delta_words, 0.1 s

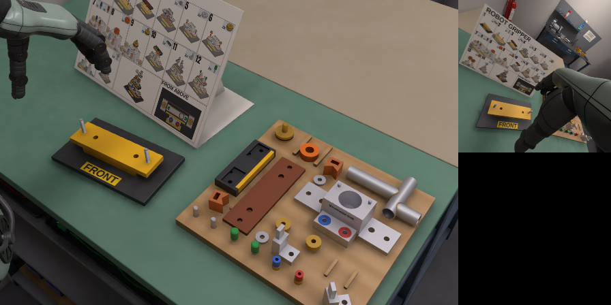R -289 553 708, 0 100 0, 79 0 61, 115, tips 19 -13 148, 27 125 149, 5 126 150, -16 126 145. Base. Camera 819, 0 73 69, 100 1 0

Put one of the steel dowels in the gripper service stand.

R right 46 down 8 near 17 ccw 4t500500500
